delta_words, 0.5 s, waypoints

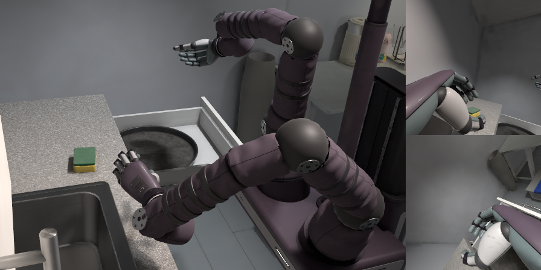R -39 587 1594, -95 23 20, 29 48 83, 40, tips 15 14 140, 21 68 141, 4 69 140, -12 69 136, -27 72 121. L -110 714 1069, -9 36 93, 74 65 -18, 40, tips 15 -14 140, 21 -68 140, 4 -69 140, -12 -69 136, -28 -72 121. Camera 1000, 3 50 87, 100 -6 0

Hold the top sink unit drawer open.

R right 151 down 136 away 81 tipnear 17 cw 12 tipright 6 close 2t500501500i500500501m500500500r500499500l500500500 L left 2 down 57 away 205 tipnear 23 cw 18 tipleft 20 close 1t500499500i500500501m500500500r500501500l500500500
